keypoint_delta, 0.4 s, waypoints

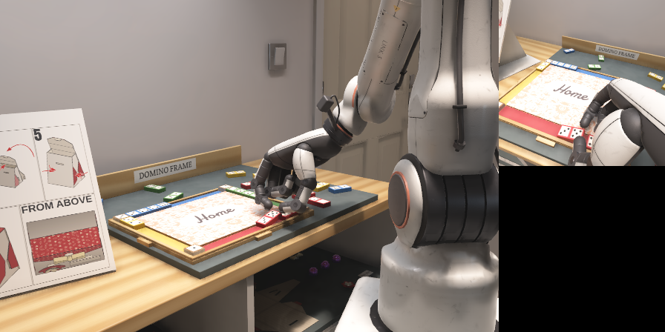R 45 329 928, -29 89 -35, -72 4 70, 8, tips 24 45 155, 26 86 157, 9 63 94, -14 59 84, -30 57 76. Base. Camera 372, 0 24 97, 100 2 0

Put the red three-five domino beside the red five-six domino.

R500490500494500507506500495t500503499i499497499m500500500r500501499l500501499 B500500500
